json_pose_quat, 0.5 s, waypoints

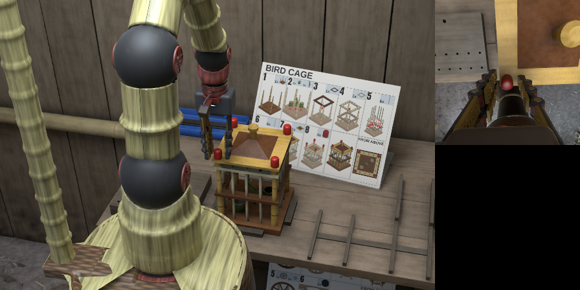R 474 -8 245, -1 0 -100, -6 -100 0, 36. Base. Camera -889 -359 1261, 79 20 -58, 22 -97 -4
{"arm": {"position": [0.474, -0.008, 0.245], "rotation": [0.002, 0.999, -0.032, -0.003], "gripper": 0.036}, "base": [0.000, 0.000, 0.000]}

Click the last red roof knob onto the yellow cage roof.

{"arm": {"position": [0.469, -0.014, 0.298], "rotation": [0.002, 0.999, -0.032, -0.005], "gripper": 0.076}}
